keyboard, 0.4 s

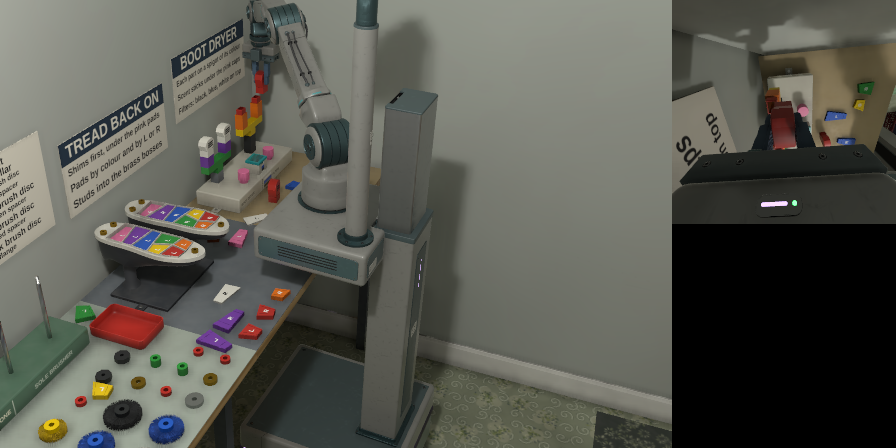R -219 884 2341, 0 100 -1, 93 0 -36, 26. Base. Camera 1174, 2 52 85, 100 -3 0

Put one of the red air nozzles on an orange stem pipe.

> f7 x26
